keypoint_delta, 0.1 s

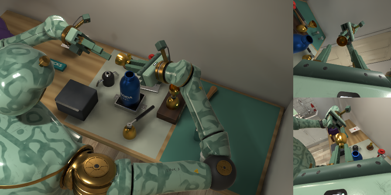R -31 895 782, -76 39 52, 58 5 81, 15. L -126 898 835, 83 1 -55, -27 -86 -42, 66. Base. Camera 1188, 2 81 59, 100 -2 0

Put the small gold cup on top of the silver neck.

R484509498508492516490488493 L501502500499497501500497500 B500500500
